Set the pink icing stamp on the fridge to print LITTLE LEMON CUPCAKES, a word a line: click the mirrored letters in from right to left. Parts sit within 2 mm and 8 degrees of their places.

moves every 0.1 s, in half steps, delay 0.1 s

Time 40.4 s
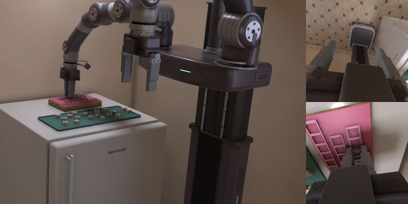C515 R412629727500600500430500571020e450527689 L495561517499600500435500576094e535452541

R503510498
R503514498
R503516498
hold
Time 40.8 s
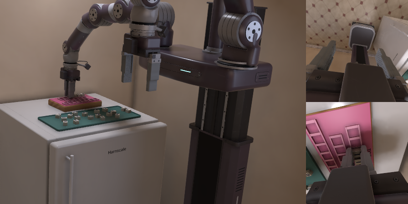C515 R412629727500600500430500571020e450528689 L495561517499600500435500576094e535452541

hold
hold
R503512498
R503508498
R503504498500502500500
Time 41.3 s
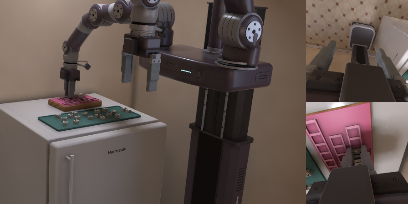C515 R412629727500600500429500571020e450528689 L495561517499600500435500576094e535452541

R503502498500502500510
R503500498500502500508
hold
hold
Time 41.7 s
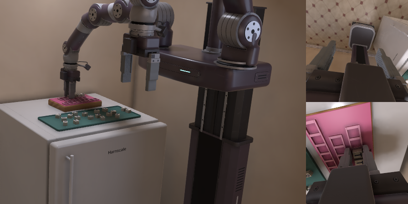C515 R412630727500600500430500571028e450527689 L494561517499600500435500576094e535452541

R503494498
R502482499
R504470499500500500508
R515470496500508500500
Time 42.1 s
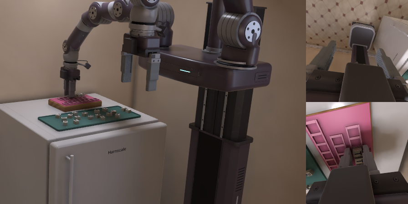C515 R412627727500600500430500571036e449524689 L495561517499600500435500576094e535452541

R531480493500518500500
R558490489500534500500
R587494484500552500500
R612494480500566500500
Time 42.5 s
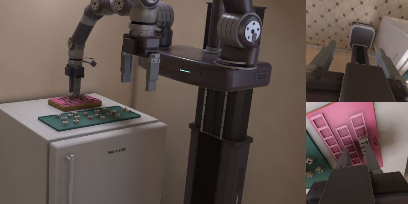C515 R423624725499600500449499586036e453513691 L494561517499600500435500576094e535452541

R623496478497576500500
R631498478497580500500
R632500476499580498500
R632502476500580500500
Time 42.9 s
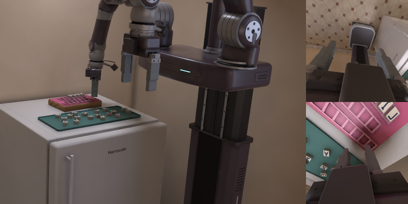C515 R449624720499600500502500600036e465503696 L495561517499600500435500576094e535452541

R628506477499578498500
R613508479499570498500
R593510482499556498500
R564508487500540500500
